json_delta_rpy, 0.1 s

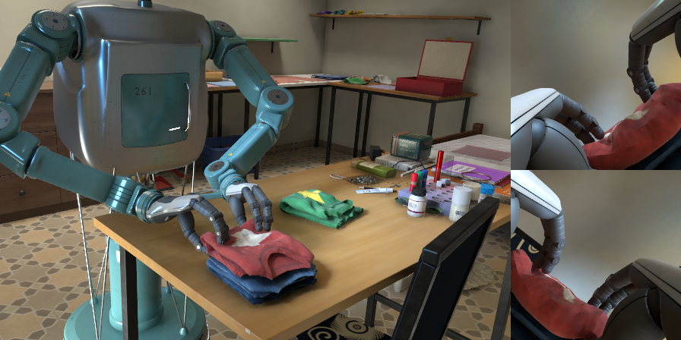R 612 -153 58, 72 24 -65, 65 10 75, 37, tips 15 22 124, 21 72 125, 4 76 125. L 616 -56 57, 72 -24 -65, -65 10 -76, 40, tips 15 -19 124, 21 -74 125, 4 -75 125. Base. Camera 1267 -648 440, -71 64 -28, 66 75 4

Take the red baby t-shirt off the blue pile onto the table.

{"right": {"position": {"x": -0.6, "y": -0.4, "z": 0.0}, "grip": 0.26, "thumb": {"thumb_x": 0.5, "thumb_y": 10.0, "thumb_z": -2.1}, "index": {"index_x": 0.0, "index_y": -6.1, "index_z": -1.8}, "middle": {"middle_x": 0.0, "middle_y": -2.7, "middle_z": -1.3}}, "left": {"position": {"x": 0.0, "y": 0.0, "z": 0.5}, "grip": 0.37}}
